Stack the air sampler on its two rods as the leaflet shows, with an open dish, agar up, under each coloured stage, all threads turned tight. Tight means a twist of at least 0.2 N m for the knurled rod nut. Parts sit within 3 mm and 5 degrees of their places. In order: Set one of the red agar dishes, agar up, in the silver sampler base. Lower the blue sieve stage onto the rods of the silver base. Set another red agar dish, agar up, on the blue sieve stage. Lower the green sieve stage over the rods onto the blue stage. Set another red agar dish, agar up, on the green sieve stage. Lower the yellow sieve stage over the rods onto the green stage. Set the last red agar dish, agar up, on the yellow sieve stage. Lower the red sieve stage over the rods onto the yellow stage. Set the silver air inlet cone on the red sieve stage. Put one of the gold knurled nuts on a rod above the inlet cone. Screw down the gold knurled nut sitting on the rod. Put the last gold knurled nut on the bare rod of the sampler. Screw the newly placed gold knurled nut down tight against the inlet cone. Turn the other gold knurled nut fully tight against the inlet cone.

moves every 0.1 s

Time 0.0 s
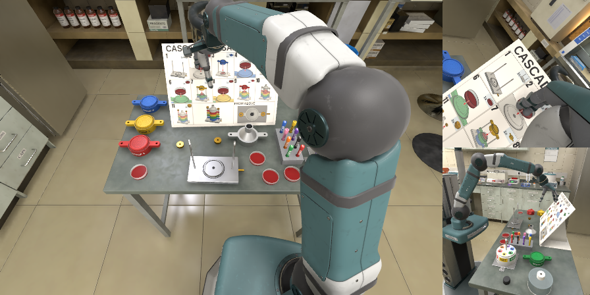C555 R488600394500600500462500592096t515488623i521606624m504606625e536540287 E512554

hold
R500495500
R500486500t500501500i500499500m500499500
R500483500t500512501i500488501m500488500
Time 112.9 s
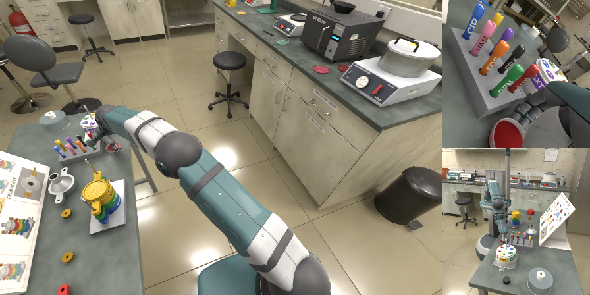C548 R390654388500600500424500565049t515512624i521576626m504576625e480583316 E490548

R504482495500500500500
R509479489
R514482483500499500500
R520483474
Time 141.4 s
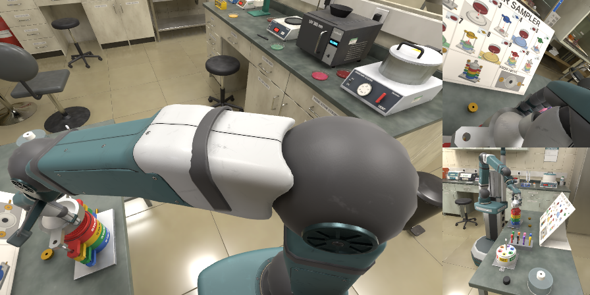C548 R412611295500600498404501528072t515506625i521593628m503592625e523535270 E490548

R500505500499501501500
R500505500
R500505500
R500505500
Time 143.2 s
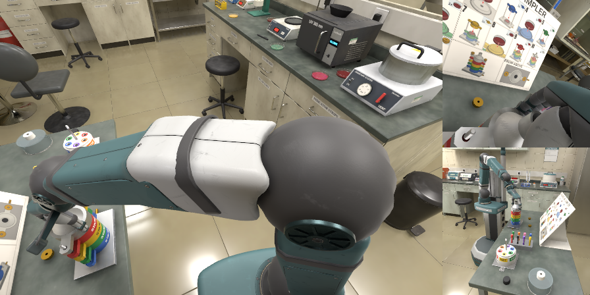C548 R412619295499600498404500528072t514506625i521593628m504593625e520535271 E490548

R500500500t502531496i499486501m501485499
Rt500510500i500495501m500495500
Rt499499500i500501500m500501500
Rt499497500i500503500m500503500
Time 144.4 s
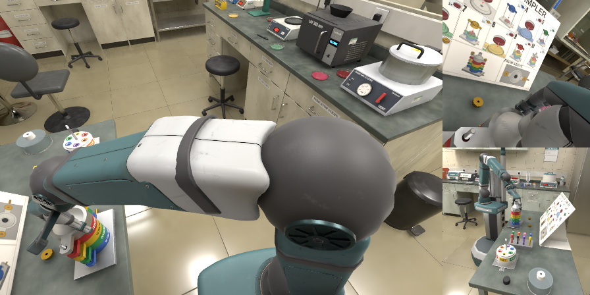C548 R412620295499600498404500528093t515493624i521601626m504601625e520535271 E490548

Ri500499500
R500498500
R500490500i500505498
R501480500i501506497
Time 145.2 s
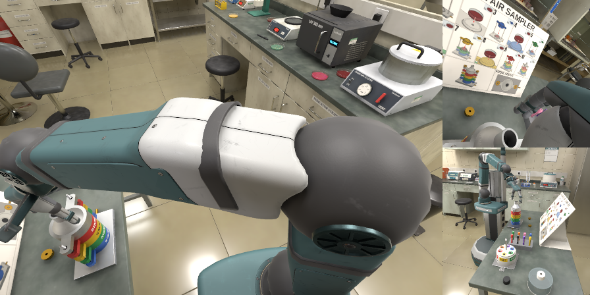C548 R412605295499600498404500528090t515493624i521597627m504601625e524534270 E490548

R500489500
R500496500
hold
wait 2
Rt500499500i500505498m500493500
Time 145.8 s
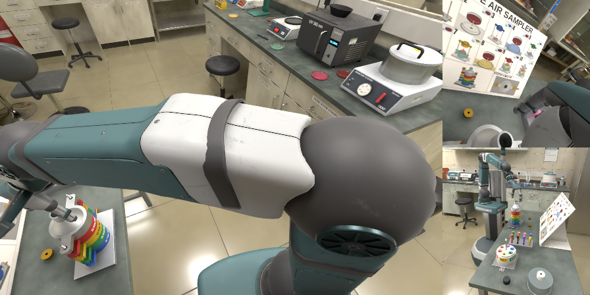C548 R412602295499600498404500528090t515493624i521596627m504601625e525534269 E490548

Rt500498500i498507498m500472493
Rt500496499i496509497m501450472
Rt500496499i495508497m502454457
Ri498505498m499474463
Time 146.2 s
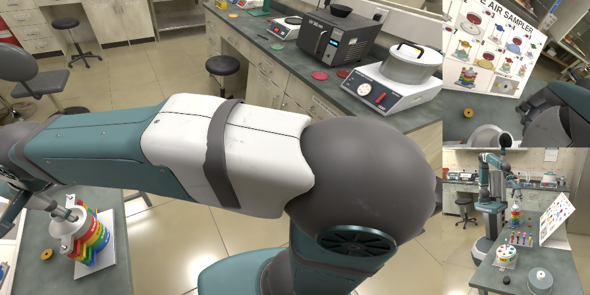C548 R412602295499600498404500528070t515489623i518601626m505548592e525534269 E490548

Rm500490476
Rt500499500i498504499
Rm501499494
hold
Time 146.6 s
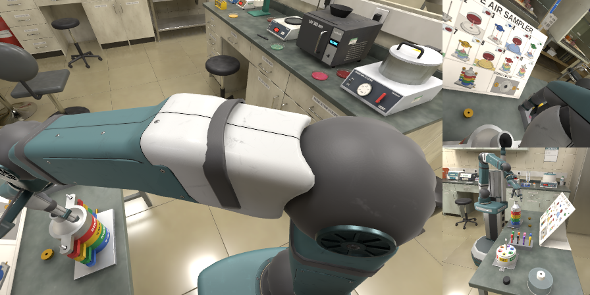C548 R412602295499600498404500528071t515488623i515605624m506544575e525534269 E490548

R500500499t500505501i499491501
R497502492500498500500t500511501i500483501
R492504483500495500500t500515501i500484501
R488507471501493500500t500513500i500487500
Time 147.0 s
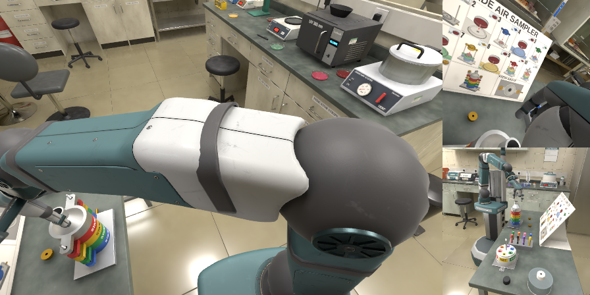C548 R410603292499600498403500526053t515498624i515590625m506543574e524534269 E490548

R485510463501491500500t500512500i500487500
R485515458501490500500t500513500i500488500
R485518456500490500500t500513500i500495500
R487524457500490500500t500501500
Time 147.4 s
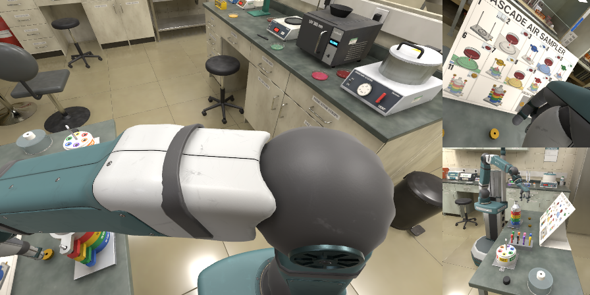C548 R403610274500600499401500510029t515515624i515577625m506543574e519535268 E490548

R489528459500491500500t501508499i501489498m500500499
R492535464500492500500t500502500i500498500m500501500
R495539469500493500500t500504500m500500501
R496543476500495501500t500509499i500494499m500500499
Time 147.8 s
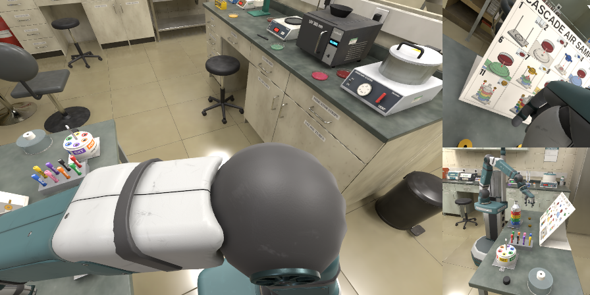C548 R400622262500600500400500500025t515518624i515573625m506544574e511538266 E490548

R497545482500496501500t500501500i500501500m500499500
R499544489
R500541494500499500500m500500501
R500532497
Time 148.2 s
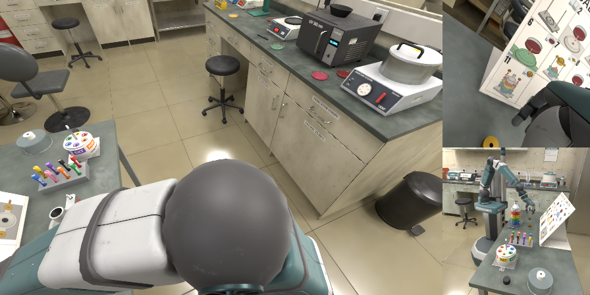C548 R400642257500600500400500496024t515520624i515574625m506543574e503541264 E490548

R500521499
R501510500
hold
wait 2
E506500
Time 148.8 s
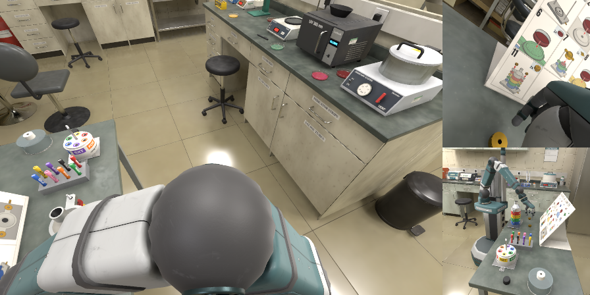C548 R400646257500600500400500496024t515519624i515574625m506543574e500542264 E490548

E525501
E555503
E588504
E619506
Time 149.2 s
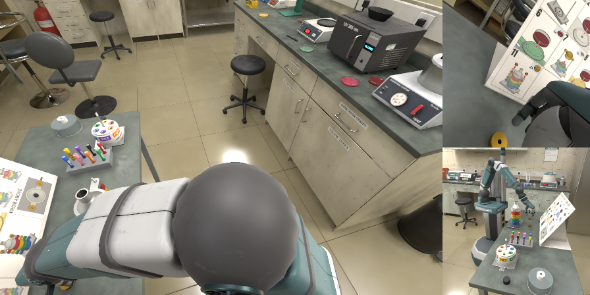C549 R404646269500600500400500509024t515519624i515574625m506543574e505542264 E497548

E642507
E657508
E661508
E655508
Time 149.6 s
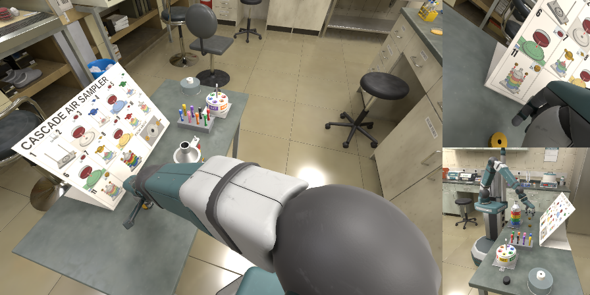C551 R450645322500600500427500569024t515519624i515574625m506543574e526542255 E536550

R500500500 E639507
E614506
E582504
hold
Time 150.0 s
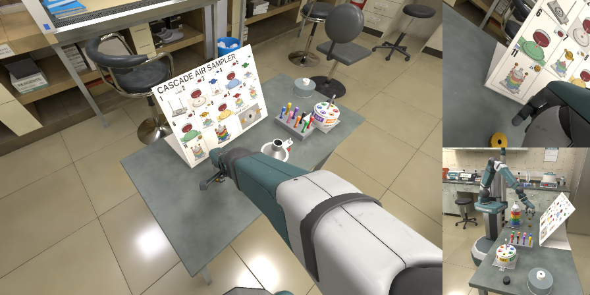C552 R499645335500600500468500595024t515519624i515574625m506543574e535541241 E563552

hold
hold
hold
hold
hold
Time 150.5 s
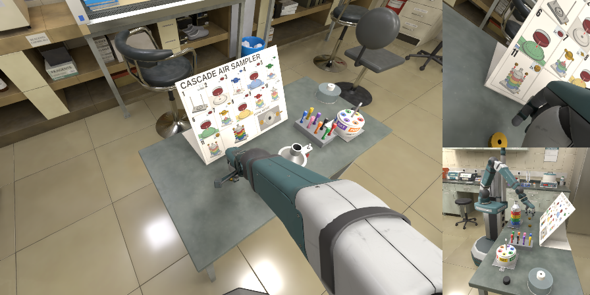C552 R511645335500600500479500598024t515519624i515574625m506543574e536541237 E570552

hold
R500508500
R500516500
R500519500
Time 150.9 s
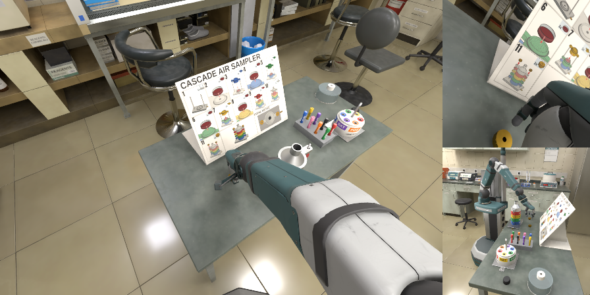C552 R511649335500600500479500598024t515519624i515574625m506543574e536542239 E570552

R500516500
R500509500
R500503500
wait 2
Rt500505500i500496500
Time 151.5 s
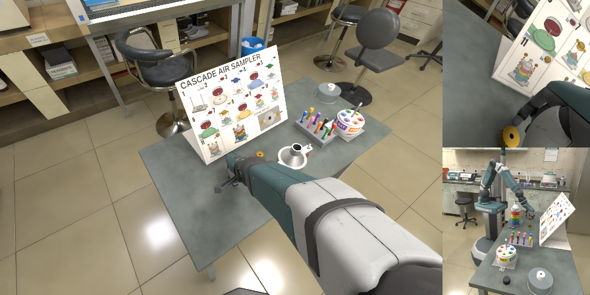C552 R511652335500600500479500598024t515519624i515574625m506543574e535543242 E570552

hold
Rt500505500
Rt500504500i500496500
Rt500504500
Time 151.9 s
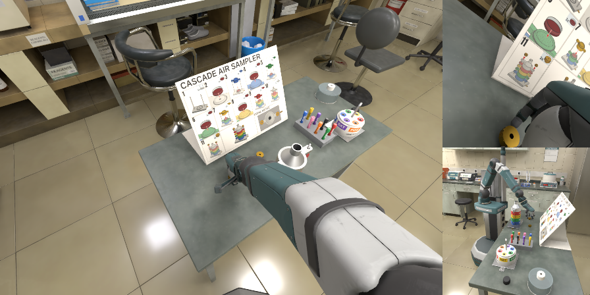C552 R511652335500600500479500598017t515525624i515570625m506543574e536543241 E570552

Ri500496500
Rt500504500i500496500
Rt500504500
Rt500501500i500499500
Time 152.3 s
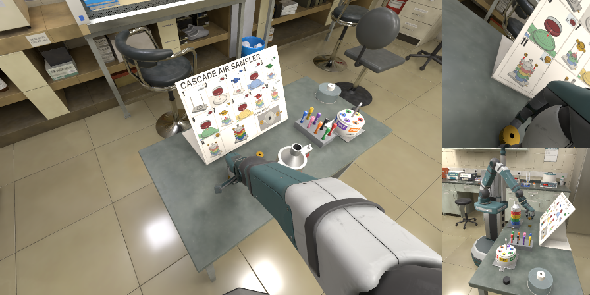C552 R511652335500600500479500598012t515528625i515567625m506543574e536543242 E570552

Rt501507498i501493498m500500498
Rt501512496i502487496m500500497
Rt501514496i502486496m500500497
Rt501514496i502486496m500500497
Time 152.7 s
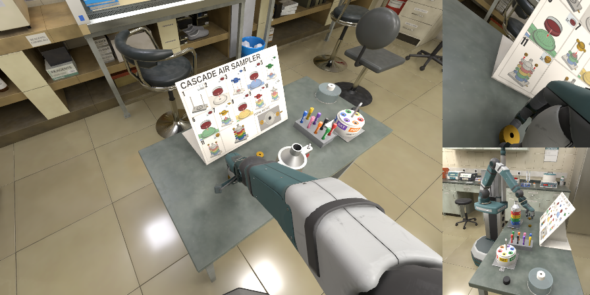C552 R511652335500600500479500598010t516529624i516566625m506543572e535543241 E570552

Rm500500497
Rm500500497
Ri501486496m500500497
hold
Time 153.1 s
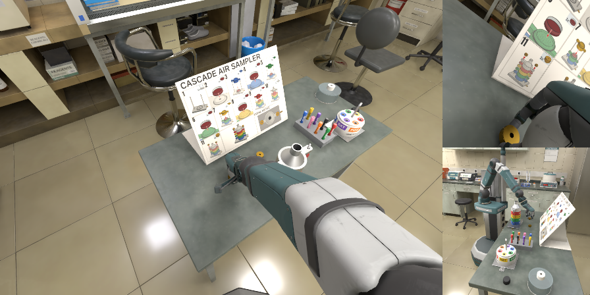C552 R511652335500600500479500598010t516529624i516565625m506543568e535543242 E570552

R500494500m500500497
R500484500
R500470500m500500497
R500457500
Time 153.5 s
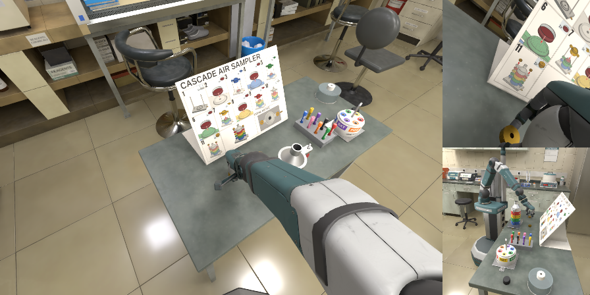C552 R511646335500600500479500598010t516529624i515565625m507544565e536541238 E570552

R500449499
R501447499m500501499
R506449498500501500500
R514453495500503500500
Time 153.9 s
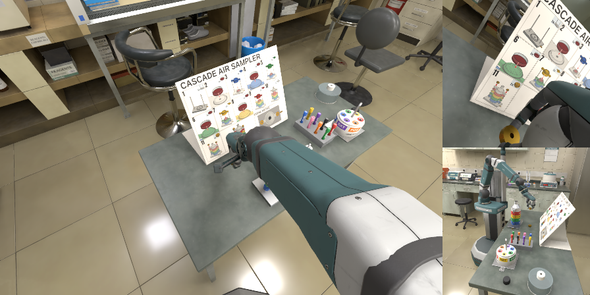C552 R512625335500600500479500598010t516529624i515565625m507544563e539537228 E570552

R524458491500505500500
R533465487500506500500
R539473483500507500500
R542479480499508500500
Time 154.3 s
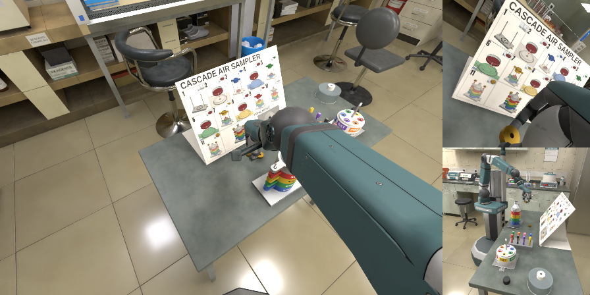C552 R524610330500600501487499599010t516529624i515565625m507544563e542533217 E570552

R539485480499508500500
R531489484500506500500
R522496489500504500500
R514504493499503500500
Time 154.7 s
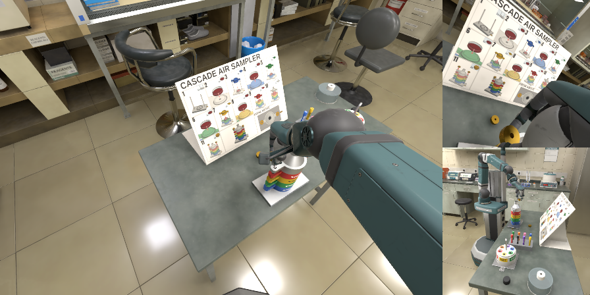C552 R536606323500600501497499600010t516529624i515565625m507544563e544532208 E570552

R508507496t500514496
hold
hold
R501500500
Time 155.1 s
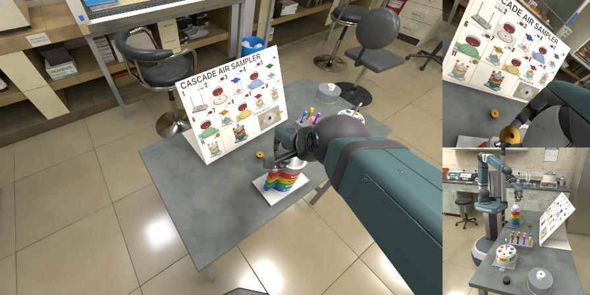C552 R538607322500600500498500600010t515529624i515565625m507544563e545532208 E570552

hold
hold
R500500500
R500502500
R499503501
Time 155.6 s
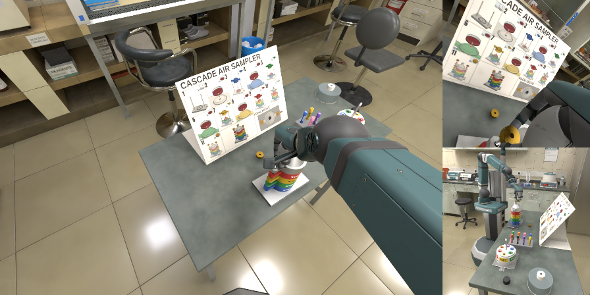C552 R538608322500600500498500600010t515529624i515565625m507544563e545532208 E570552

R499503501
R500503500
R500503499
R500503500
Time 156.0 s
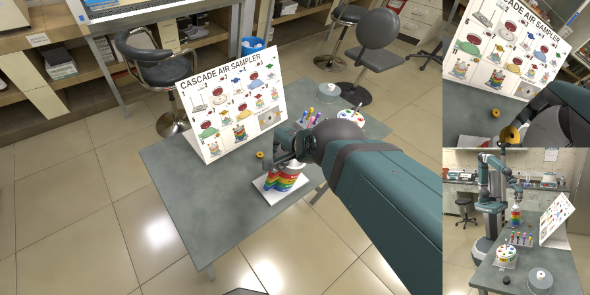C552 R538609322500600500498500600010t515529624i515565625m507544563e544532208 E570552

R500503500
R500503500
R500503500
R500504500
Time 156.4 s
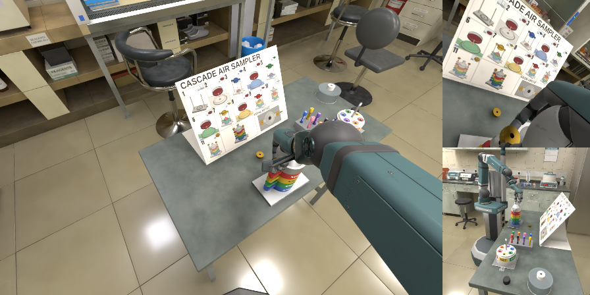C552 R538611322500600500498500600010t515529624i515565625m507544563e544532209 E570552

R500504500
R500504499
R500503499
R500502500
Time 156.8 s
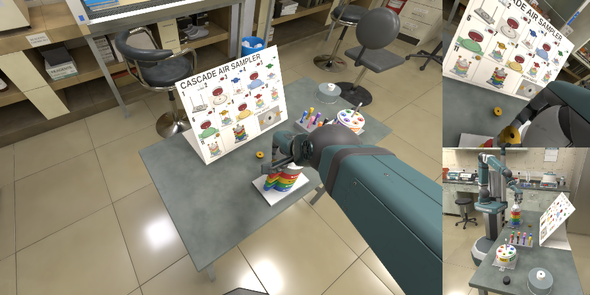C552 R538612322500600500498500600010t514529624i515565625m507544563e544532209 E570552

R500501500
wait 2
Rt501508498i501492498m500500501
Rt500496500i500504500m500500502
Rt498495500i502505500m500500503
Rt493497500i507503500m500500503
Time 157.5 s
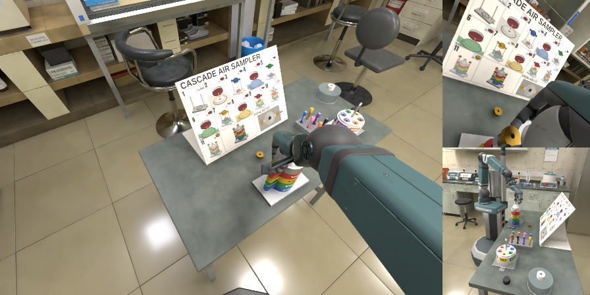C552 R538613322500600500498500600015t514527624i515568625m507544565e544532209 E570552

Rt487502500i512498500
Rt486507500i514493500m500500502
Rt490509500i509492500
Rt499511500i501490499m500500502
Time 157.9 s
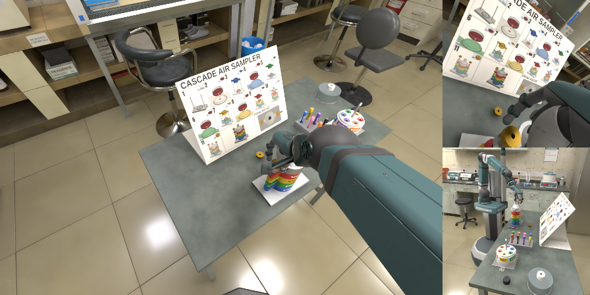C552 R538613322500600500498500600008t499531624i530564625m507544568e544532209 E570552

Rt508514499i494486497
Rt513515498i492484495
Rt514510499i494489496
Rt514510498m500500501
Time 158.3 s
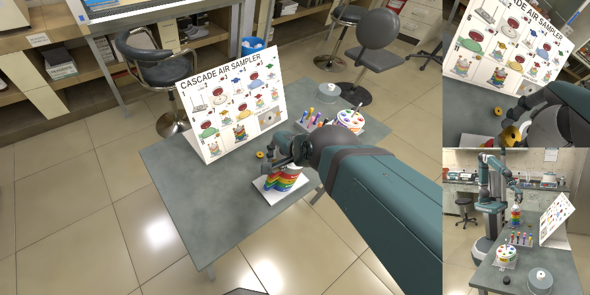C552 R538613322500600500498500600001t501535624i528558625m507544569e545532210 E570552

Rt514511497i494489495
Rt514512496
Ri493488494
Rt513515495
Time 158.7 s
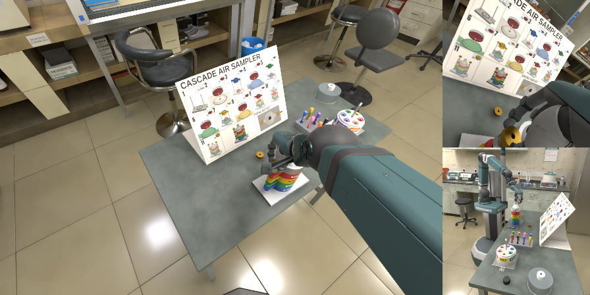C552 R538613322500600500498500600007t507531625i524562625m506544570e544532209 E570552

Ri494487494
Rt510517494
Ri498485495
Rt500499499i498502500
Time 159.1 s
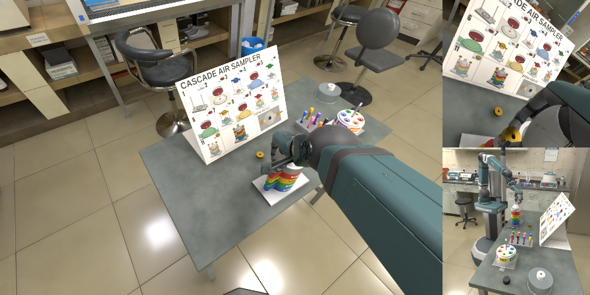C552 R538613322500600500498500600009t517530625i516565625m507544570e545532209 E570552

Rt498496499i499505500
Rt497495499
Rt494497500i504503500
Rt489501500i510499500
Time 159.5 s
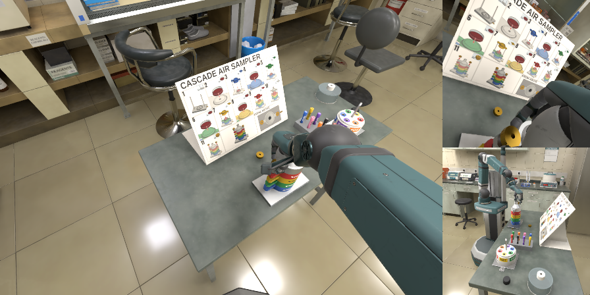C552 R538613322500600500498500600016t514525624i516569625m507544570e544532209 E570552

Rt485506500i514495500
Rt487508500i512492500
Rt495509500i505491499
Rt505513499i496488497
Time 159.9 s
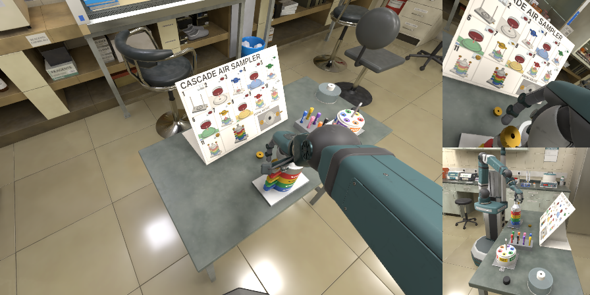C552 R538613322500600500498500600006t498532624i531562625m507544570e544532210 E570552

Rt512516498i492485496
Rt514510499
Rt514510499i494489497
Rt514510498i494489495
